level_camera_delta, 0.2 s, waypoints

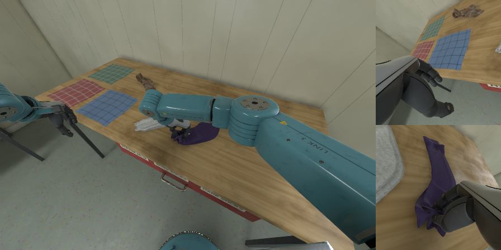R -43 475 364, -15 99 -4, 95 15 28, 0, tips 13 45 121, 23 57 125, 4 59 125. L -415 361 316, 0 100 0, 38 -1 -92, 50, tips 15 -14 124, 21 -79 125, 4 -79 125. Base. Head -5 48. Camera 1314, 0 74 67, 100 0 0

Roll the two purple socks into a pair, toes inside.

R503489501496500509500t507528484i496478489m501488494 L500500500500500500501t500500500i500500500m500500500 B500500500
